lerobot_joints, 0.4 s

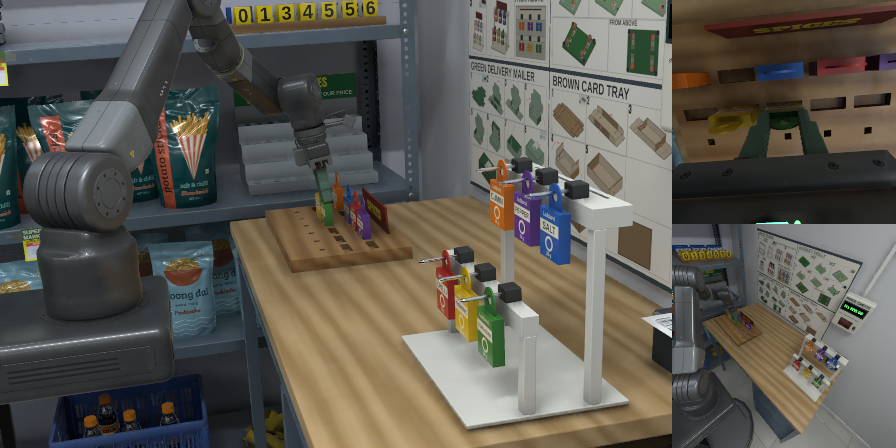R joints -54 56 65 -10 54 59, 517 461 91, 17 0 -99, -1 -100 0, 31. Torso joints 525. Base. Camera 200 -1248 504, 19 95 -27, 98 -21 -6
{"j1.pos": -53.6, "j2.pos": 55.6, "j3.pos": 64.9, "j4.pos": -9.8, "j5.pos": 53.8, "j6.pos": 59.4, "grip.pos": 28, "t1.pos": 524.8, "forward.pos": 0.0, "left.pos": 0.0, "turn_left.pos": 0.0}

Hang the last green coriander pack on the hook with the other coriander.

{"j1.pos": -53.5, "j2.pos": 53.6, "j3.pos": 64.6, "j4.pos": -9.6, "j5.pos": 56.1, "j6.pos": 58.8, "grip.pos": 19, "t1.pos": 524.8, "forward.pos": 0.0, "left.pos": 0.0, "turn_left.pos": 0.0}
